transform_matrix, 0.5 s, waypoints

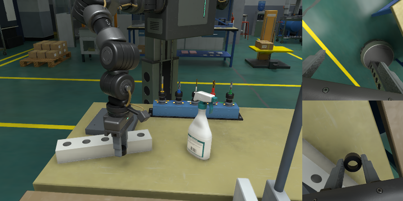R 453 -633 79, 1 0 -100, 58 -81 0, 34. L 375 509 441, 0 0 -100, 0 -100 0, 110. Base. Camera 991 -936 503, -72 56 -39, 61 79 0
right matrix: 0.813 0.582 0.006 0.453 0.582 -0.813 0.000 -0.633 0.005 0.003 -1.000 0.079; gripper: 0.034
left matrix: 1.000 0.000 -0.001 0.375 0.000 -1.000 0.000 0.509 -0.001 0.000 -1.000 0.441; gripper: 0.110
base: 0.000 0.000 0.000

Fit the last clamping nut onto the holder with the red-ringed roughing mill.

right matrix: 0.306 0.952 0.009 0.435 0.952 -0.306 0.002 -0.510 0.004 0.008 -1.000 0.161; gripper: 0.024
left matrix: 1.000 -0.001 0.000 0.375 -0.001 -1.000 -0.001 0.510 0.000 0.001 -1.000 0.441
